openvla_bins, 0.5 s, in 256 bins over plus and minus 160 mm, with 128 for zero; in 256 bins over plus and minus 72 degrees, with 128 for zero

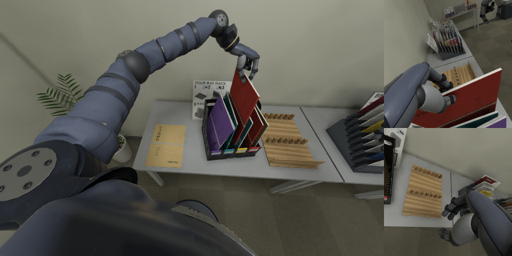R 545 40 363, -4 64 77, 48 -66 58, 22, tips 15 28 124, 23 65 125, 6 65 125, -10 40 66, -22 39 60. L 220 -196 517, 17 80 57, -98 16 6, 0, tips 16 -37 125, 23 -53 126, 8 -52 125, -10 -43 56, -22 -42 50. Base. Head 26 54. Camera 1566, 0 -58 -81

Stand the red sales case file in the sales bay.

128 128 128 128 128 128 58 128 128 128 128 128 128 128 128 128 128 128 128 128 128 128 128 148 167 128 128 128 0 128 128 128 128 127 128 128 128 128 128 128 128 128 128 128 128 128 128 128 128
